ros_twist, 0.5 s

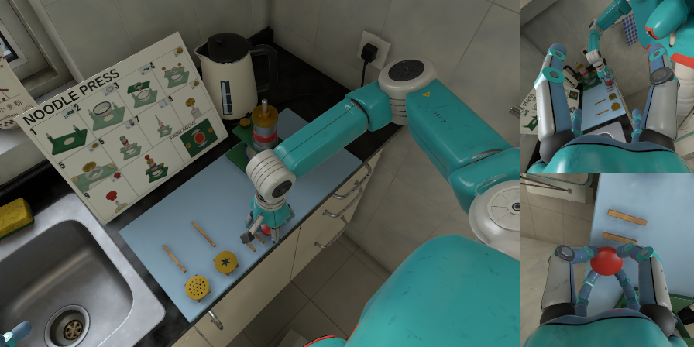R 374 -229 38, 1 -1 -100, 81 -58 1, 37, tips 0 -26 122, 25 0 122, 0 24 122, -26 0 122. L 364 188 341, -22 -97 -14, -93 16 34, 126, tips 0 73 123, 73 0 123, 0 -73 123, -73 0 123. Base. Camera 158 40 771, 37 -41 -83, -76 -65 -1

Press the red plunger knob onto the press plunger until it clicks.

right_twist: {linear: {x: 0.024, y: -0.026, z: 0.059}, angular: {x: 0.00, y: 0.00, z: 0.00}}
right_gripper: {position: 0.022}
right_thumb: {thumb_x: 0.000, thumb_y: 0.000, thumb_z: 0.000}
right_index: {index_x: 0.001, index_y: 0.000, index_z: 0.002}
right_middle: {middle_x: 0.000, middle_y: 0.000, middle_z: 0.000}
right_ring: {ring_x: 0.000, ring_y: 0.000, ring_z: 0.000}
left_twist: {linear: {x: 0.000, y: 0.000, z: 0.000}, angular: {x: 0.00, y: 0.00, z: 0.00}}
left_gripper: {position: 0.126}
left_thumb: {thumb_x: 0.000, thumb_y: 0.000, thumb_z: 0.000}
left_index: {index_x: 0.000, index_y: 0.000, index_z: 0.000}
left_middle: {middle_x: 0.000, middle_y: 0.000, middle_z: 0.000}
left_ring: {ring_x: 0.000, ring_y: 0.000, ring_z: 0.000}
cmd_vel: {linear: {x: 0.000, y: 0.000}, angular: {z: 0.000}}
